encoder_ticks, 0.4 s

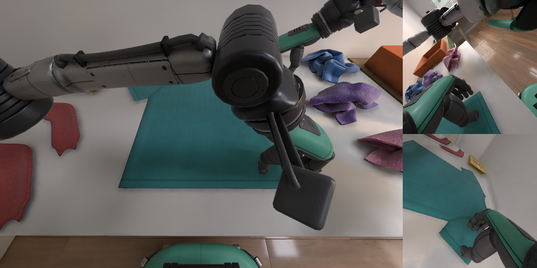R joints 115 52 -85 78 117 -73 -47, 637 -213 839, -1 0 -100, 32 95 0, 44, tips 15 18 124, 21 76 125, 4 76 125, -12 77 122, -27 79 109. L joints 109 18 -78 119 86 -64 12, 349 -144 835, -1 -1 -100, 1 100 -1, 37, tips 15 -21 125, 21 -73 125, 4 -73 125, -12 -74 122, -28 -76 109. Torso joints 80. Base. Head 0 32. Camera 246 0 1086, 59 0 -81, 0 -100 0
3360,2642,1084,2940,3381,1220,1510,44,15,18,124,21,76,125,4,76,125,-12,77,122,-27,79,109,3287,2253,1163,3405,3032,1319,2185,37,15,-21,125,21,-73,125,4,-73,125,-12,-74,122,-28,-76,109,80,0,0,2048,2047,2412

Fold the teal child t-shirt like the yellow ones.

3349,2644,1084,2944,3378,1229,1507,44,14,18,124,21,76,125,4,76,125,-12,76,122,-27,79,110,3281,2254,1157,3408,3023,1323,2186,37,15,-20,124,21,-73,126,4,-73,125,-12,-74,122,-27,-76,109,80,0,0,2048,2048,2412
